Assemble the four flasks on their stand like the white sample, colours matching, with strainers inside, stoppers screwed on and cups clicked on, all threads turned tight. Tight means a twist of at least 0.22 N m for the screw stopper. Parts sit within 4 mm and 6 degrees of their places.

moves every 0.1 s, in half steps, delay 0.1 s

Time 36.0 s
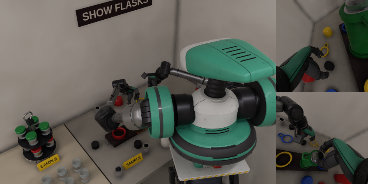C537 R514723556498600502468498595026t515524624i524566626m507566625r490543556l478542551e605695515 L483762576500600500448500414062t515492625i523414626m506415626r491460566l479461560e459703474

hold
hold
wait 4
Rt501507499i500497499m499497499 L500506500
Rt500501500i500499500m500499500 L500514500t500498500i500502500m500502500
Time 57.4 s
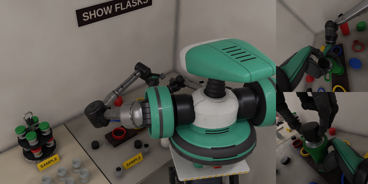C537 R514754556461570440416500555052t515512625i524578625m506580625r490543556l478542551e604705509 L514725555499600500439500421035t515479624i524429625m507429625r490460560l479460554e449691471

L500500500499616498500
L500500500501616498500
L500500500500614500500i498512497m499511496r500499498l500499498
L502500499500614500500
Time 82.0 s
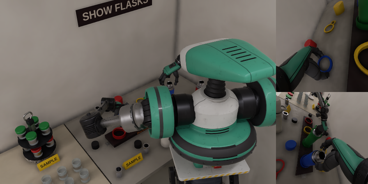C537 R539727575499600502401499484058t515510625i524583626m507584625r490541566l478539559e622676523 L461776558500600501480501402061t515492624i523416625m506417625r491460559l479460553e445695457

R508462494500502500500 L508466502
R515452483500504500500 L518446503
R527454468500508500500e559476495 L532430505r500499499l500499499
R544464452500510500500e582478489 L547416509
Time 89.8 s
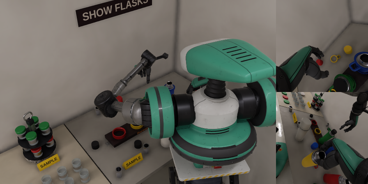C537 R566717532500600500402500520027t514525624i524566626m506570625r490541557l478541551e668667505 L499717572502600500541499409049t515485624i524421625m506421625r490459565l479461559e457690483

R407434506 L414540495499462502500l500500501
R408436504 L415538493500462500500
R408436504 L415540491500462500500
R407436506 L415540493499462502500
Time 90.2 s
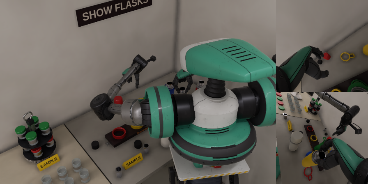C537 R549706533500600500402500520027t514525624i524566626m506570625r490542556l478542551e655664514 L484725571502600500562499421053t515487625i524419625m506419625r490460566l479461560e454690479

R407436506502500501500 L417540494499462502500
R407438506e408460527 L414540495499462502500
R407436506 L415540493499462502500e497502495
R407440506 L415540493499462502500
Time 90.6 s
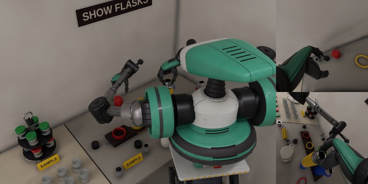C537 R527691534500600500402500520027t514525624i524566626m506570625r490542556l478542551e631655522 L463735570501600500583499444054t515487625i524419625m506419625r490459566l479461560e453692476

R403444505 L414536495502462501500
R399462506 L417542494500462500500
R397480507 L417540494499460502500
R401498506e400494485 L419540494499462502500
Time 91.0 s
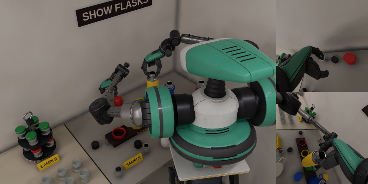C537 R506681535500600500402500520027t514525624i524566626m506570625r490542556l478542551e609650522 L445743569501600500595499469054t515487625i524419625m506419625r490459566l479461560e454693477

R418516504e424486481 L427538494500466500500
R439530504e447490483 L435534495500470500500
R464550505e465508492 L451530497499478502500
R482568503 L468524497499484502500
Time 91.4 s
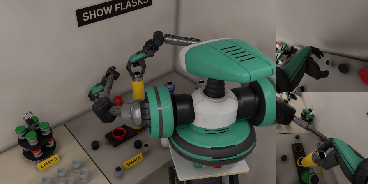C537 R491684536500600500402500520027t514525624i524566626m506570625r490542556l478542551e597648519 L432750568501600500600499490054t515487625i524419625m506419625r490459566l479461560e457694480

R495588503 L484516498
R500600500
R502596501
R501584498
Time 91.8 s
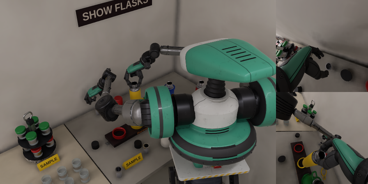C537 R488702537500600500402500520026t515526624i524566626m506567624r490542556l478542551e596656520 L427754568500600499600500497054t515487625i524419625m506419625r490459566l479461560e459694482

R501564498
R501546498
R502522499
hold
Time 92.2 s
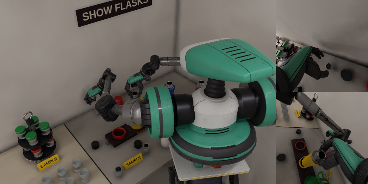C537 R488716537500600500402500520026t515526624i524566626m506567624r490542556l478542551e596664520 L427754568500600499600500497054t515487625i524419625m506419625r490459566l479461560e459694482

R500498500
R500498500
Rt505527491i498484495m500488496r500501500
R502502501
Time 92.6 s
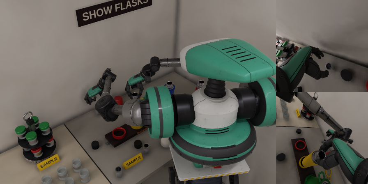C537 R488717537499600500402499520026t515526624i524566626m506567624r490542556l478542551e596664520 L427754568500600499600500497054t515487625i524419625m506419625r490459566l479461560e459694482

R501506502499500502500
R503512503497500503500
R502518501
R502526501499500502500e504526499
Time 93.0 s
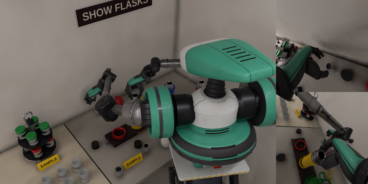C537 R489719537498600499402499520026t516525624i525566626m506566625r490543556l478542551e596666520 L427754568500600499600500497054t515487625i524419625m506419625r490459566l479461560e459694482

R500530500e505536497
R500526500
R501520498
R501512498t502527491m499489496
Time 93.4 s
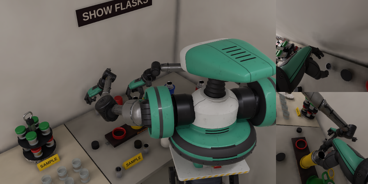C537 R489725537498600499402498520026t516525624i525566626m506566625r490543556l478542551e597672520 L427754568500600499600500497054t515487625i524419625m506419625r490459566l479461560e459694482

R502508499 L500498500
hold
hold
hold
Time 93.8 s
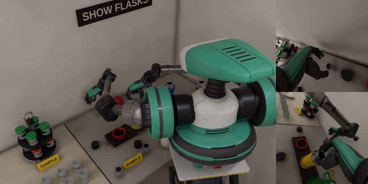C537 R489727537498600499402498520025t515526624i525566626m506566625r490543556l478542551e597672520 L427754568500600499600500497054t515487625i524419625m506419625r490459566l479461560e459694482

R500500500t502521494i497488496m500492497 L501508498
Rt501507499i499496499m500497499 L501520498t500498500i500503500m500502500
Rt500499500i500501500m500501500 L501534498t500496500i500502500m500501500r500500499
Rt500499500i501501500 L501542498501500502500t500491499i500504500m500503500r500500497l500500498
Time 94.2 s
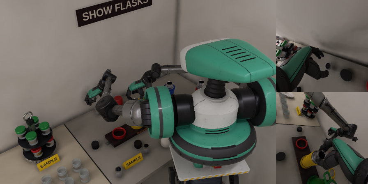C537 R489727537498600499402498520028t515524625i524567626m505567625r490543556l478542551e597672520 L427758567500600499600500497051t515486625i524421625m506420625r490459566l479461560e460695482

Rt500499500i500502500m500502500 L502540499t500499500i500501500m500501500r499500500l501500500
Rt500499500i500502500m500503500 L502532499t500496500i500503500m500503500r499500500l500500499
Rt500495500i500507500m500506500r500499501l500499501 L500520500t500499500r500500502l500500501
Rt500489500i500512500m500512501r500498504 L500510500t500496500i500505500m500505500
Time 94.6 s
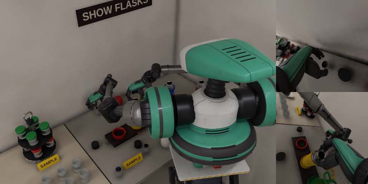C537 R489727537498600499402498520032t515522624i525569626m505569625r490543556l478542551e597672520 L427764567499600500600501497044t515482624i524423625m506422625r490460565l479461559e462697483

Rt500485499i499514499m501513500r500499503l501498505 L500502500t500496500i500505500m500505500
Rt500491499i499509499m501509500r500499507l501499504 Lt500496500i500505500m500505500
Rt500497500r500499505l501499506 Lt500496500i500505500m500505500
Rr500499505l500499504 Lt500496500i500505500m500504500
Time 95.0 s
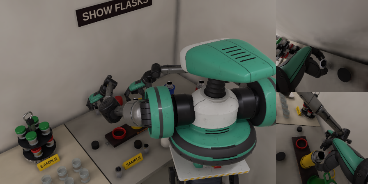C537 R489727537498600499402498520058t515509624i524583625m506583625r490541562l479540555e597672520 L427765567499600500600501497034t515477624i524429625m506428625r490460566l478461560e463698483

Lt500496500i500505500m500504500
Rr500500502l500500502 Lt500501500i499500500m500504500
Li500499500m500504500
Lm500504500
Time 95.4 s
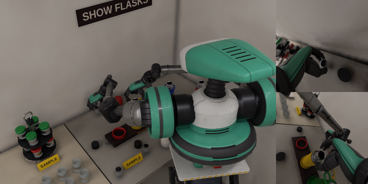C537 R489727537498600499402498520058t515510624i524583625m506583625r490540566l478539559e597673520 L427765567499600500600501497030t515477625i523431625m506433625r490460566l478461560e463698483

R500496500 Lm500502500
R502484501 Lt500494499i500503500r500500499
R504468501 Lt500492498i500503499r500500497l501500497
R516456502 Lt500493499m500501499
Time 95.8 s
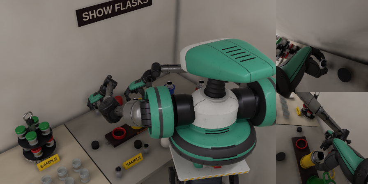C537 R489724537498600499402498520058t515510624i524583625m506583625r490540566l479539560e597671520 L427765567499600500600501497028t515476624i524432626m506434626r490460565l479461559e463698483

R529454506 Lt500494499i499503499m500503499r500500497
R555462511 L504488499t500493499i499504499m500504498r500500497l500500497
R577472515t500498500i500503500m500503500 L510474501500502500500t501492498i499505499m500505498r500500497
R598480521t500492500i500508500m500509500e592490513 L522456502500508500500r500500497
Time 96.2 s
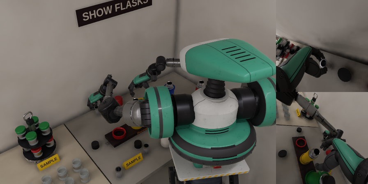C537 R497717539497600500402498520058t515510624i524583625m506583625r490540566l479539560e603668522 L427764567499600500600501497027t515475624i524432625m506434625r490460562l479461556e462697483

R610484524t500490500i500509500m500510500e602488507 L537444502500514500500m500504499r500500497l501499498
R614488523 L560438502500522500500t500492499l501499498e470484479
R614494523 L580440503498528499500t500491499r500499498
R614504523499500498500t500499500 L592438506498532499500t500489498i500505499m500505498r500499498l500499498
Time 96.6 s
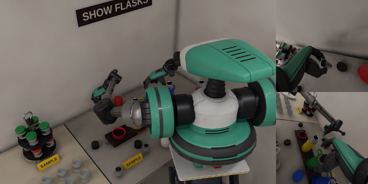C537 R519714543497600500402497520077t515501624i524593625m507593625r490540566l479539560e624667524 L437753568499600500599501485027t515475624i523432625m506434625r490460559l479460553e458696479

R614520523 L598442506501534498500t501488497
R612530524501500498500 L600442507501536498500r499499498
R610538524e586510466 L598444506498536499500l500499499
R608540523 L597444508498536499500i499506499m500506498r499499499
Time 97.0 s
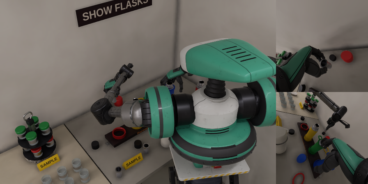C537 R542718548498600500402498520078t515500624i524593625m507593625r490540566l479539560e645669519 L457740569499600500592501461026t515474624i524432625m506434625r490458557l479459551e455694477

R606540523499500498500 L600446507501536498500
R606540521 L602446507501536498500t501491498i499505499m500505498r500499499e509488519
R606540521 L602448507500536500500t501493499i499504499m500504499r500499500e512486524
R606540523 L602450507500536500500
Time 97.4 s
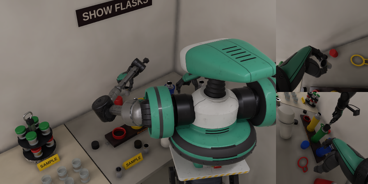C537 R568727553499600500402499520078t515500624i524593625m507593625r490540566l479539560e664673507 L481728571499600500577501436026t515475624i524432625m507434625r490458556l478458551e457691481

R608540523501500498500 L604454506498538499500
R608540523 L604454508499538498500t501491498
R604544522 L604456508501538498500
R594550520 L604458506500538500500
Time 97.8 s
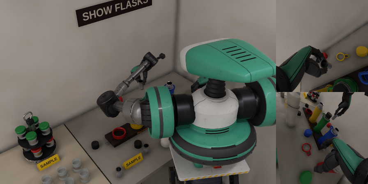C537 R590736558499600500402499520078t515500624i524593625m507593625r490540566l479539560e673675498 L503718572500600500557500418027t515475624i524432625m507434625r490457556l478458551e463691488

R585556517e519506476 L604458506500538500500e536484537
R561562513501500498500 L604458506500538500500e539482538
R535564508 L602460507501536498500e542482536
R516560502 L593472507501534498500
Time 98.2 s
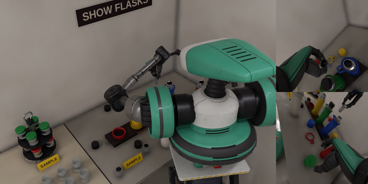C537 R603747561500600500402500520078t515500624i524593625m507593625r490540566l479539560e676676494 L522711573500600500536500407027t515475624i524432625m507434625r490457556l478458551e469688494

R506546502 L581484506501530498500
R500526500 L563500503500522500500
L545508502500516500500
L522508502
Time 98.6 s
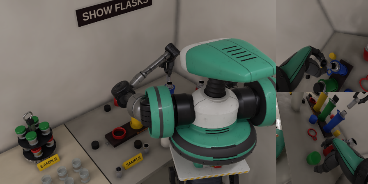C537 R604755561500600500402500520078t515500624i524593625m507593625r490540566l479539560e674680495 L538709574500600500517500402027t515475624i524432625m507434625r490457556l478458551e477687499

L506504500501502498500
hold
hold
L496504499502500499500
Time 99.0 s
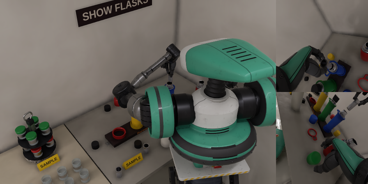C537 R604755561500600500402500520078t515500624i524593625m507593625r490540566l479539560e674680495 L539709574500600500515500401027t515475624i524432625m507434625r490457556l478458551e478687500

L496510499506500500500
L494518498
L494524498504500501500
L496532501504500501500
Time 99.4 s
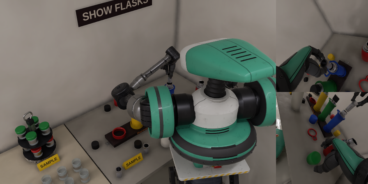C537 R604755561500600500402500520078t515500624i524593625m507593625r490540566l479539560e674680495 L539712574501600503515503401027t515475624i524432625m507434625r490457556l478458551e477689498

L498538499
L500542500
L500540500
L500534500
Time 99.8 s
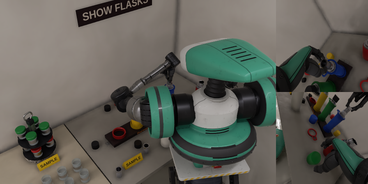C537 R604755561500600500402500520078t515500624i524593625m507593625r490540566l479539560e674680495 L538721574500600504515504401027t515475624i524432625m507434625r490457556l478458551e476693496

L500524500
L500516500
L500510500
hold
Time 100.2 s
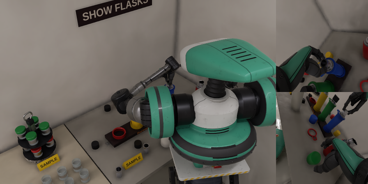C537 R604755561500600500402500520078t515500624i524593625m507593625r490540566l479539560e674680495 L538725574500600505515504401026t515475624i524432625m507434625r490457556l478458551e476694495

Lt500491498m499505498
Lt500490498
R499500502 Lt500488497i500505499
R499502502 Lt501491498i500504499
R499508502 Lt500497500i500501500m500501500
R500516500t500502500i500498500m500498500 Lt500501500i500499500m500499500
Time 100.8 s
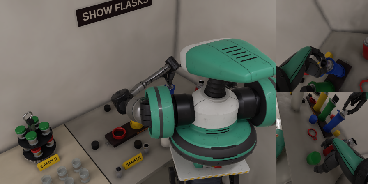C537 R604756561500600500402500520078t515500624i524593625m507593625r490540566l479539560e674680495 L538725574500600505515505401026t515475624i524432625m506435625r490457556l478458551e476695495

R500526500500498500500t500503500i500496500 Lt500502500i499498500m500498500
R498532499t500509501i499494501m500495501r500500498l500500498 Lt500502500i500498500m500498500
R498538499t500501500i500499500m500499500r499500500l501500500 Lt500502500i500497500m500497500
R500540500t500501500i500496500m500498500 Lt500505500i500494500m500493500r500501501l500501501
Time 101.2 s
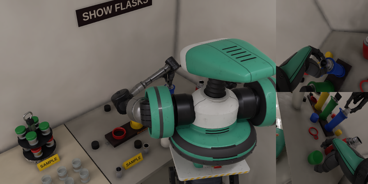C537 R604760561500600500402500519071t515503625i524589625m506591625r490540566l478539559e673682496 L538725574500600504515504401030t515477624i524431625m506433625r490457556l478458551e476695495

R500536500t500501499i500496500m500495500r500500501l500500501 Lt500511500i500489500m500487500r500502504
R500526500i500495500 Li500490500m501487500r500501503l500502505
R500516500t500504500i500495500m500495500 Lr500501507l500501504
R499508498t500505500i500495500m500495500
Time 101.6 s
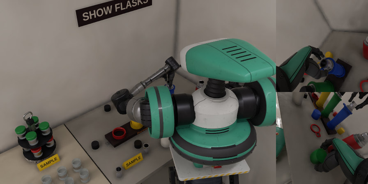C537 R604768561500600500402500519064t515506624i524584625m506586625r490540566l478539560e671685496 L538725574500600504515504401051t515486625i524421625m506421625r490459559l478460553e476695495

R500502500t500505500i500495500m500495500 Ll501501503
Rt500505500i500495500m500495500 Lr500500502l501501503
R500500500t500505500i500495500m500495500 Lr500500502
Rt500499500i500501500m500495500 Ll500500502
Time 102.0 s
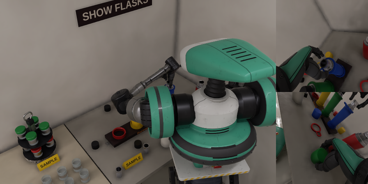C537 R604769561500600500402500519054t515511624i524579625m506580625r490540566l478539560e671686496 L538725574500600504515504401056t515489624i524418625m507418625r490460565l479461557e476695495

Rt500501500i500499500m500499500 L500498500
Rt501515498i499493499m500495498r500500498l501500499 L498484499e495488505
R500498500t502529495i499486498m500489497r500500497l501500497 L492468500501498498500
R500488500t503537492i498483497m499484496 L477460500501492498500
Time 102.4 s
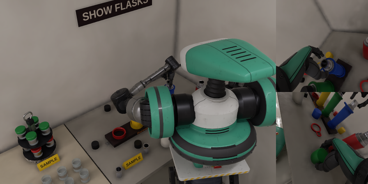C537 R604769561500600500402500519051t515512624i524578625m506578625r490540565l479539559e671686496 L538723574500600505515504401056t515489624i524418625m507418625r490460566l478461559e476694495

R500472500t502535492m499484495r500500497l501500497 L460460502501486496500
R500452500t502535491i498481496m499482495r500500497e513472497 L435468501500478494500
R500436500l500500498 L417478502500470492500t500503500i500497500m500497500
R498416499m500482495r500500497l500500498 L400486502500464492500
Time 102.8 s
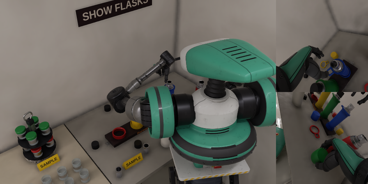C537 R604762561500600501402500519049t515514624i523578625m505578625r490540561l479539556e672683496 L528716575503600505527504404056t515489624i524418625m507418625r490460566l478461559e472691494

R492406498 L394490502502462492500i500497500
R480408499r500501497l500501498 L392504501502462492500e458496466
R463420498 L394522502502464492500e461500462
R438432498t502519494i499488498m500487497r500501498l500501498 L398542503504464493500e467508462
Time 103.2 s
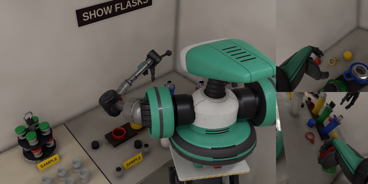C537 R600742561500600501402500519001t517545617i522560622m506562621r490541558l479540553e675676495 L504716576508599508555502416062t515492624i524415625m507415625r490460566l478461559e461691486

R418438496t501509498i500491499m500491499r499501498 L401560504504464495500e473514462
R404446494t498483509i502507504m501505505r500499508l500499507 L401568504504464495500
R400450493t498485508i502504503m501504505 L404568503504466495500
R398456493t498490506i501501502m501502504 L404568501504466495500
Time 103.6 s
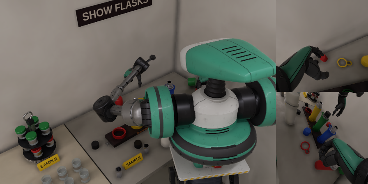C537 R584731560500600500402500519002t516542621i523560624m506559623r490540561l479540556e671674501 L486728576510599512572501431062t515492624i524415625m507415625r490460566l478461559e457693480

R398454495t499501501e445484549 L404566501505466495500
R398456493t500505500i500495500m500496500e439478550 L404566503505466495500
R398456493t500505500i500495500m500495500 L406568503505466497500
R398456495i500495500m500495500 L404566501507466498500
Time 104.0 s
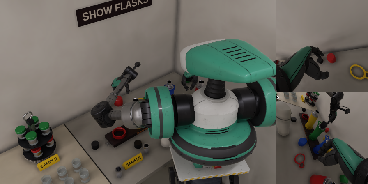C537 R563722559500600500402500519004t515539624i524558625m507557625r490540566l478539559e659671511 L466742577510598518587500451062t515492624i524415625m507415625r490460566l478461559e455697475

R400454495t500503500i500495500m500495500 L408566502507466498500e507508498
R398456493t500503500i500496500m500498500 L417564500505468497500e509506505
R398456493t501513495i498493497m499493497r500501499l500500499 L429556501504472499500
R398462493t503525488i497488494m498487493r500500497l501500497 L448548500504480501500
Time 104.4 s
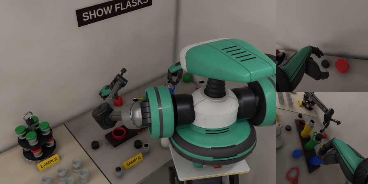C537 R541713558500600500402500519000t515542624i524552626m507553625r490540566l478539559e644667519 L447756578507597523596499472062t515492624i524415625m507415625r490460566l478461559e456699474

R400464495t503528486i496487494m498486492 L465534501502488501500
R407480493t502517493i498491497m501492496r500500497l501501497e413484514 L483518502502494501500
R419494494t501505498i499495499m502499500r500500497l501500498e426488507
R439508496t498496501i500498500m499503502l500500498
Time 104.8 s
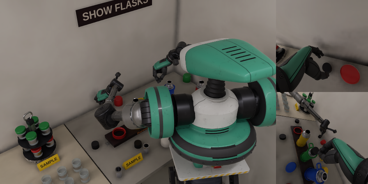C537 R519707556500600500402500519000t517548622i525553626m506547623r491540562l479540556e621663524 L440762578505597525598500480062t515492624i524415625m507415625r490460566l478461559e459701476

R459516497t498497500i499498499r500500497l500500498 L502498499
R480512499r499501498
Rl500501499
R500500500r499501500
